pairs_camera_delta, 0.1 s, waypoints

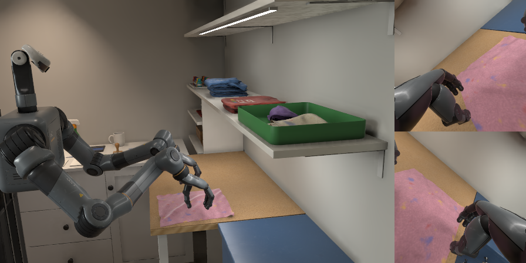R 1 276 1374, 2 97 23, 98 -6 16, 46, tips 17 16 123, 26 78 124, 6 78 124, -15 79 121. L -40 221 1619, 3 97 23, -99 6 -15, 46, tips 17 -16 123, 26 -78 124, 6 -78 125, -15 -78 121. Base. Camera 1463, -4 -97 -22

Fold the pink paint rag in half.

R: position x=+0 y=+11 z=+3 rotation rx=-0.4 ry=+0.0 rz=-0.2 thumb thumb_x=+0 thumb_y=-1 thumb_z=+0 index index_x=+0 index_y=-1 index_z=+0 middle middle_x=+0 middle_y=+0 middle_z=+0 ring ring_x=+0 ring_y=+0 ring_z=+0 | L: position x=+0 y=+12 z=+2 rotation rx=-0.6 ry=-0.6 rz=+0.3 grip=+1 thumb thumb_x=+0 thumb_y=+0 thumb_z=+0 index index_x=+0 index_y=+1 index_z=+0 middle middle_x=+0 middle_y=+0 middle_z=+0 ring ring_x=+0 ring_y=+0 ring_z=+0 | base forward=+0 left=+0 turn_left=+0.1
